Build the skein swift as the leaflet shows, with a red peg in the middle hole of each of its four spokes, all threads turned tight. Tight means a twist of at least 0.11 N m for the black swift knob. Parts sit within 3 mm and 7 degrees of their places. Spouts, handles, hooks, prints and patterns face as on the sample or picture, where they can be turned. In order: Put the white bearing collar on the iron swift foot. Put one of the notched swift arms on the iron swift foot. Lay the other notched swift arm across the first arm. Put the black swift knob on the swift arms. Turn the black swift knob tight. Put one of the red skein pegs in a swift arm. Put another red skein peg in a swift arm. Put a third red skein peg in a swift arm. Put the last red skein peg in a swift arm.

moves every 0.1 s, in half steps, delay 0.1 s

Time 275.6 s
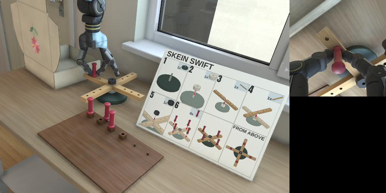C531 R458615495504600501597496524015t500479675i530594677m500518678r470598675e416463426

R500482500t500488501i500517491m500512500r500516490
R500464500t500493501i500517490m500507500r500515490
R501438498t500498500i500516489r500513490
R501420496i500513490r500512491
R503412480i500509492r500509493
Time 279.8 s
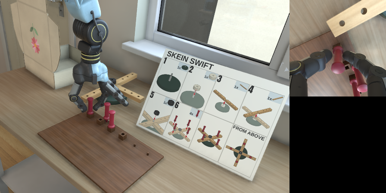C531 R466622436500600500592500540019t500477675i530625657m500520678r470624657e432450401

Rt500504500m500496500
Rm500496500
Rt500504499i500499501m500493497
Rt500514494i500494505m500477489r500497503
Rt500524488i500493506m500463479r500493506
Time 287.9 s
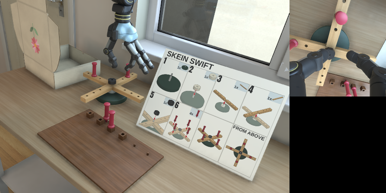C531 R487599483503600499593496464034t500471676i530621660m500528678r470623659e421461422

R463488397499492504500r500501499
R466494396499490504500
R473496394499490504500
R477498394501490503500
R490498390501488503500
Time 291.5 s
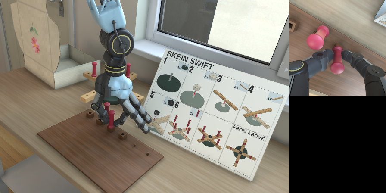C531 R488622419500600500598500480013t500480676i530621661m500516679r470625657e440452395

Rt500521490i500499501m500468482r500493506
Rt500528485i500495504m500459474r500493506
Rt500527486i500493505m500460476r500492506
Ri500492506m500459476r500492506
R500496500i500492505r500492506
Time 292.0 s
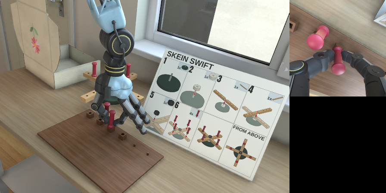C531 R488622419500600500598500480009t500483675i530614666m500515677r470616664e440452395

R500478500i500492505r500492505
R497454501r500492505
R492426505500492500500i500493504r500492505
R483410513500482500500i500493504r500492505
R465406525500472500500
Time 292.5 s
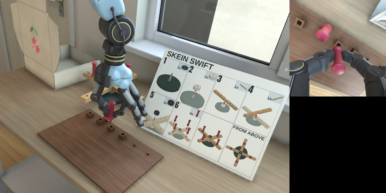C531 R487612420500600500599500484009t500483675i530603672m500515677r470604672e435446392

R449414539500464500500
R450426560500460500500i500497501r500499500
R461436577500458500500
R483452592499458502500
R502468599499460502500i500497501r500497501
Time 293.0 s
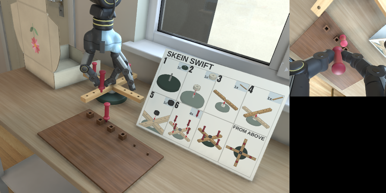C531 R476591436500600500598499520009t500483675i530597675m500515677r470599675e419435386

R532490599500460500500
R554510590500460500500
R572526576502460501500r500498501
R581538564503460499500
R582548554503460499500
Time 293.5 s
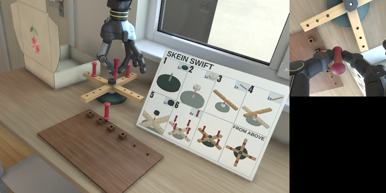C531 R487592457500600500586500551009t500483675i530595676m500515677r470596676e427443395

R576556549503464499500
R554560533503476499500
R528554517503488499500
R509534503
hold
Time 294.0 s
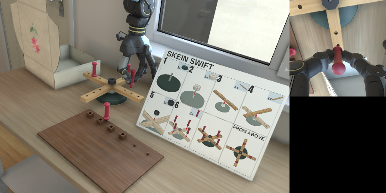C531 R501605466500600500572500569009t500483675i530595676m500515677r470595676e443459402

R501502498501500498500
hold
R500500500501500498500
R501506498503500497500
R501510496505500493500
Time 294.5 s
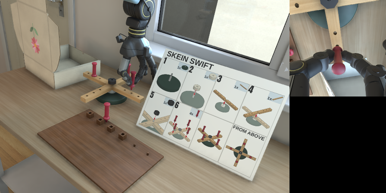C531 R501606466501600501572498569009t500483675i530595676m500515677r470595676e443460403

R501514496
R501512498
R500512500
R500510500
R498508499
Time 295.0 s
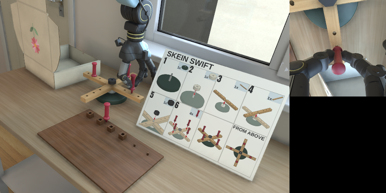C531 R502610465504600503572495569009t500483675i530595676m500515677r470595676e443460403

R501508498
R501506498
hold
hold
R500508500
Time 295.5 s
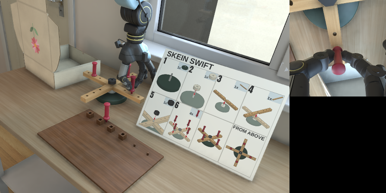C531 R502611465504600503572495569009t500483675i530595676m500515677r470595676e444461404

R500514500
R500518500
R501516498
R501520498
R503522499
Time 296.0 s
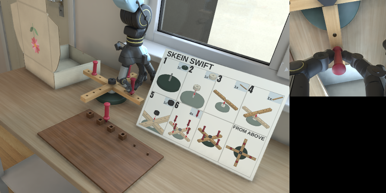C531 R502614465504600503572495569009t500483674i530595676m500515677r470595676e444462404

R501520498
R501514498
R501510498
R501508498
R500500500
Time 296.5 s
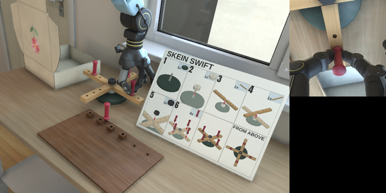C531 R502616465504600503572495569008t500483674i530595676m500515677r470595676e445464405

R498494499
R497494501
hold
R500498500
hold
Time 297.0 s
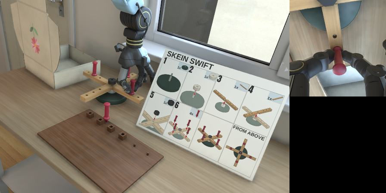C531 R502615465504600503572495569009t500483674i530595676m500515677r470595676e445463405

Rt500519492m500467483
Rt500507498m500488496
Rt500499500m500500501
Rm500501500
Rt500500499
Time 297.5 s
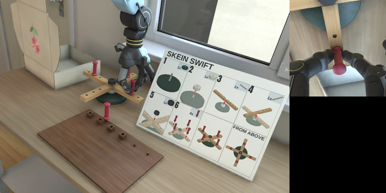C531 R502615465504600503572495569012t500481675i530595676m500517679r470595676e445463405

R500498500t500500499m500500499
Rt500498499m500502499
Rt500492500i500510495m500508499r500510495
R500498500t500487501i500517491m500512500r500517491
R500484500t500490501i500517490m500509500r500520488
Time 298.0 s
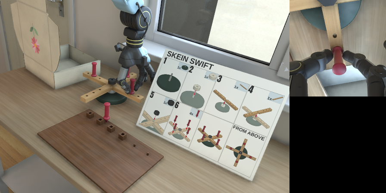C531 R502615465504600503572495569021t500477674i530600674m500522677r470600674e445463405

R500464500t500495501i500516489m500504500r500516489
R500438500t500499501i500514490r500512491e488468474
R501422498i500511492r500509492e482460468
R498410489500492500500i500506495r500506495
R487412476497484501500i500502498
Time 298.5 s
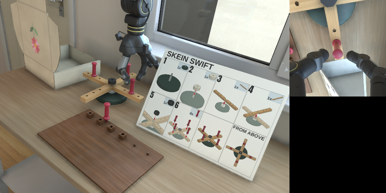C531 R501599464504600503571495570035t500470676i530624658m500528678r470621660e440454398

R476428455497474501500i500502498r500504496
R466452436497468503500r500502498
R456484424497466503500r500502498
R452508423497464503500
R451530424497464503500
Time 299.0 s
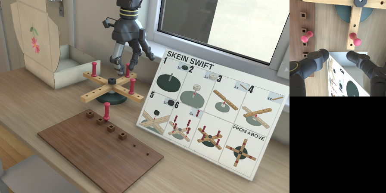C531 R492589449503600502549497587035t500470676i530623659m500528678r470622659e434442385

R455544430497464503500
R461558439497466503500
R468564448497468503500
R475558459497476503500
R484544468497486501500
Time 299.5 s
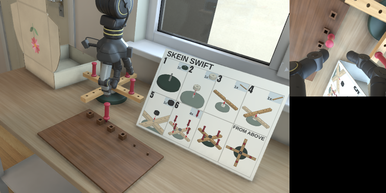C531 R483603434500600500522500597035t500470676i530623659m500528678r470623659e438443380

R489526483
R498508495500498500500
R500500500
hold
R500502500
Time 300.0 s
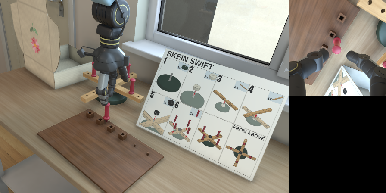C531 R482606432500600499519500598035t500470676i530623659m500528678r470623659e439444381

R501518496
R505536493
R504556495
R503564499
R500560500
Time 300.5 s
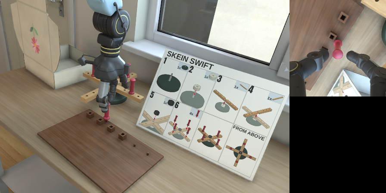C531 R482615431500600499520501598035t500470676i530623659m500528678r470623659e443447383

R500546500
R501524498
hold
hold
hold
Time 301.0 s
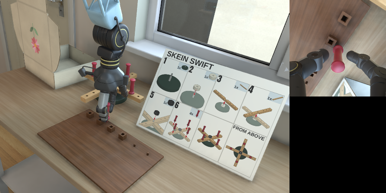C531 R482623431500600499520501598035t500470676i530623659m500528678r470623659e447453388

R499500502t500502500i500502498r500502498
R499500502500502500500t500505500m500496501
Rt500505500
R500500500500500500500t500505500m500496500
Rt500505500m500494500
Rt500505500m500494500
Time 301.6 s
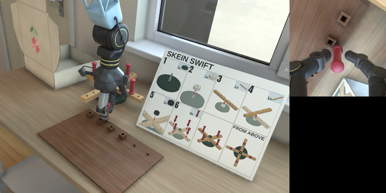C531 R482623431500600499520501598026t500475676i530622659m500524678r470622659e447453388

Rt500505500m500495500
Rt500505500m500494500
Rt500505500m500494500
Rt500505500m500494500
Rt500505498i500502498m500491496r500502498
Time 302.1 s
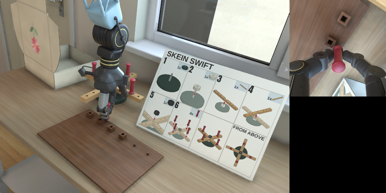C531 R482623431500600499520501598012t500482676i530622659m500517679r470622659e447453388

Rt500515493i500499501m500475488r500499501
Rt500525487i500495504m500462477r500496504
Rt500527485i500492506m500459475r500492506
R500498500t500527486i500491507m500458475r500491507
R500482500i500492506r500492506
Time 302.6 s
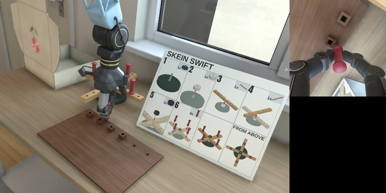C531 R482623431500600499520501598008t500484675i530616665m500515678r470616665e447453388

R499462502i500492505r500492505
R495438509500496500500r500495503
R488422521502488501500i500496503r500496502
R474422542502480501500i500494504r500494503
R463430561502476501500
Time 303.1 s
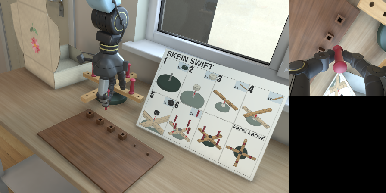C531 R481609434500600500515500599008t500484675i530607671m500515678r470606671e442447383

R452446578502474501500i500500499r500494503
R450458584502474501500i500502499r500494503
R451484582502474501500i500500499r500494503
R454510577502476501500i500497501
R468534552502482501500i500499500r500497501
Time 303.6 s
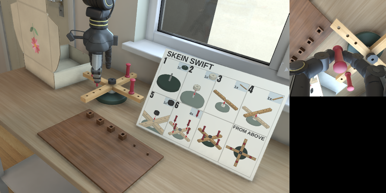C531 R469599454500600502492498600008t500484675i530603673m500515678r470597675e434442385

R484542526502490501500i500496502
R496530505i500495502
hold
R500500500i500496502
hold
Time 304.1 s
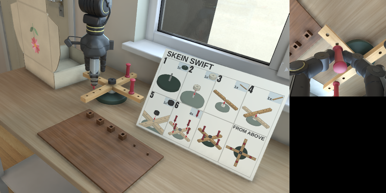C531 R465606459500600502485498599008t500484675i530597675m500515678r470595676e436447392

R500502500
R499508497506500502500
R500514496509500503500
R502516494508500503500
R501514496
